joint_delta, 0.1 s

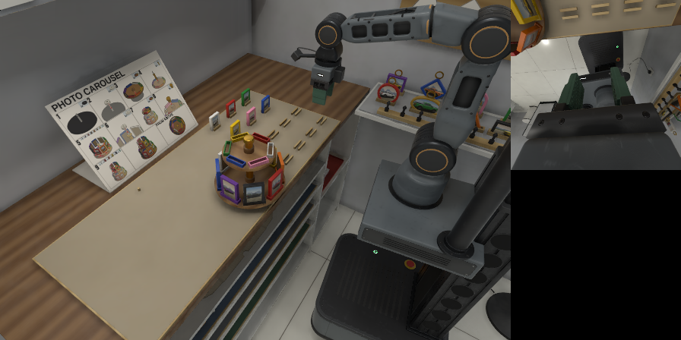R joints 2 -7 112 0 76 1, 392 -11 246, 0 0 -100, -5 -100 0, 45. Torso joints 443. Base. Camera 190 852 770, 32 -65 -69, -90 -43 -1

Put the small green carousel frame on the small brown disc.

R500498502500500499500 B550498460
